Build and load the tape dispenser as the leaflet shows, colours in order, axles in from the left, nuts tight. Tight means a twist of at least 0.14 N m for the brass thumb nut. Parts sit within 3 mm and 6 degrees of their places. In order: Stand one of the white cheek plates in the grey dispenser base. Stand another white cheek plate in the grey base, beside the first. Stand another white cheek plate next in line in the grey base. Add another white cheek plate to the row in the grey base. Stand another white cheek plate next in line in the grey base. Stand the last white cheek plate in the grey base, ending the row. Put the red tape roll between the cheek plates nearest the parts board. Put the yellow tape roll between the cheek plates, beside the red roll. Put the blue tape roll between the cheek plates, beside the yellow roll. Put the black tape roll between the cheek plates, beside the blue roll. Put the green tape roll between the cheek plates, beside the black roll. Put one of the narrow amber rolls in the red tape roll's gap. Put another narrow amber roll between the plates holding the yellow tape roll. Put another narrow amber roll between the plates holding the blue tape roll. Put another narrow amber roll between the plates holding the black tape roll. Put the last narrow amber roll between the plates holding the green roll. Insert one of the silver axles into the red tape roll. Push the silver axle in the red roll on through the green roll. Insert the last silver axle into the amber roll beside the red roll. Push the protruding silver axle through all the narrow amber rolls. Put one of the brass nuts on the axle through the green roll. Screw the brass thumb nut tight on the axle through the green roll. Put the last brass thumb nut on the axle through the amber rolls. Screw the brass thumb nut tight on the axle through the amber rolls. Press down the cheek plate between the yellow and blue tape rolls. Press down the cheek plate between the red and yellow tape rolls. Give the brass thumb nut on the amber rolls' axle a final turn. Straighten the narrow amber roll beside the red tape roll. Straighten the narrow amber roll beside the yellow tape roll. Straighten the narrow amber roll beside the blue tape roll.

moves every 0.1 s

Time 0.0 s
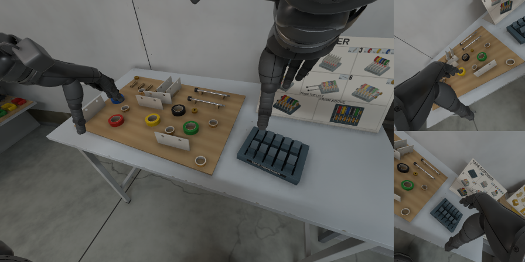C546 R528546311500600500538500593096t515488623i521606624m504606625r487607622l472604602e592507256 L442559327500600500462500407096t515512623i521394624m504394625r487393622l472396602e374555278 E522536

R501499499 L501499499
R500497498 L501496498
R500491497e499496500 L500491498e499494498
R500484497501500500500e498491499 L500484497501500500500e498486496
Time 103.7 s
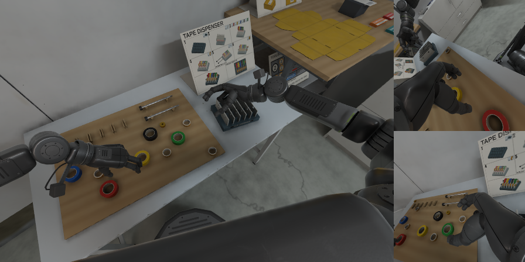C557 R516622358423553464461506592074t515502624i523591625m506591625r490540566l479539559e612584294 L438641300501600501401501483079t515500625i524406626m506406626r490460566l479460559e368571242 E487556

L442514477499529501500
L453522481499524500500
L469528488499516500500
L485527493
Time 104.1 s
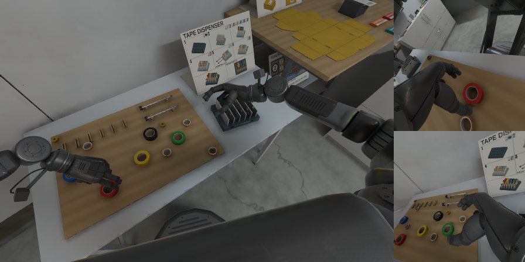C557 R516622358423553464461506592074t515502624i523591625m506591625r490540566l479539559e613584294 L420651294501600501401501513082t515502625i524405626m506405626r490460566l479460559e367570237 E487556

L496519497499502501500
L501509499
L501503500
hold
hold
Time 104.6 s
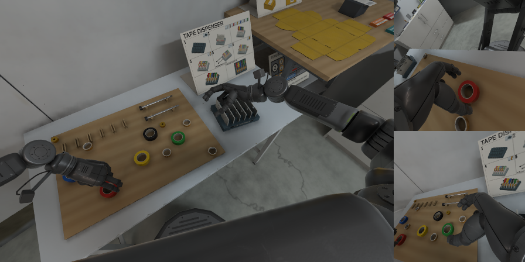C557 R516622358423553464461506592074t515502624i523591625m506591625r490540566l479539559e613584294 L420654293500600500401500513082t515502625i524405626m506405626r490460566l479460559e368573238 E487556

hold
hold
R501499500
L501498500
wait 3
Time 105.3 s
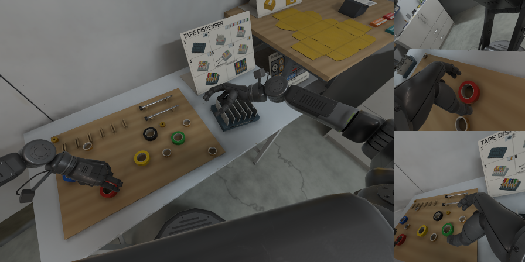C557 R516622358423553464461506592074t515502624i523591625m506591625r490540566l479539559e613584294 L420654293500600500401500513082t515502625i524405626m506405626r490460566l479460559e368573238 E487556

L500509499t500499500i500502500m500503500
L500519499t500497500i500503500m500504500
L500521499500501500500i500503500m500504500e503507507
L500517500i500503500m500505500
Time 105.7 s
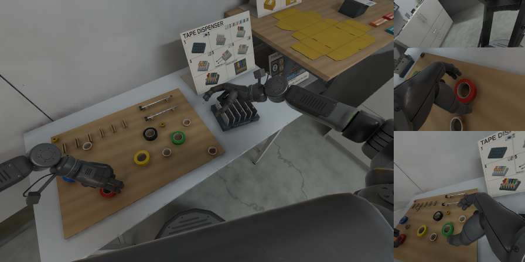C557 R516622358423553464461506592074t515502624i523591625m506591625r490540566l479539559e613584294 L420660293500600500401500513076t515499625i524408626m506409626r490460566l479460559e369575239 E487556

L500510500t500498500i500503500m500505500
L501505499t500498500i500503500m500505500
Li500503500m500505500
Lt500498500i500503500m500505500
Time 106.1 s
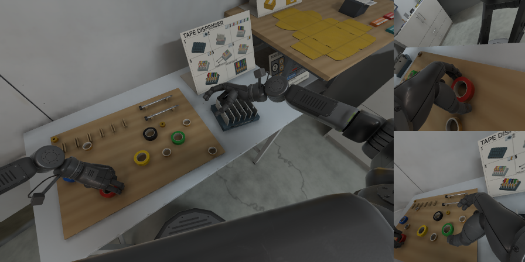C557 R516621358423553464461506592074t515502624i523591625m506591625r490540566l479539559e613584294 L420663293500600500401500514069t515497625i524411626m506415626r490460566l479460559e370576240 E487556

Li500503500m500505500
Lt500498500i500503500m500505500
Li500504500m500506500
Lt500498500i500504500m501506500
